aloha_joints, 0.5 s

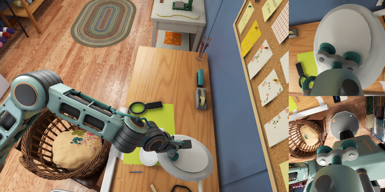R joints 161 -3 57 71 -68 -106 123, 311 61 643, 0 0 -100, 0 -100 0, 40. L joints 141 31 25 83 41 -15 118, 695 405 384, 57 13 -81, -28 -90 -34, 40. Torso joints 686. Camera 588 182 1030, -6 56 -83, 99 14 2
[2.459, 0.534, 0.432, 1.457, 0.710, -0.256, 2.056, 1.00, 2.811, -0.050, 1.002, 1.243, -1.183, -1.842, 2.154, 1.00, 0.686]

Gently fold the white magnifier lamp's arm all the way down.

[2.492, 0.526, 0.431, 1.458, 0.729, -0.279, 2.048, 1.00, 2.812, -0.050, 1.002, 1.244, -1.184, -1.841, 2.155, 1.00, 0.686]
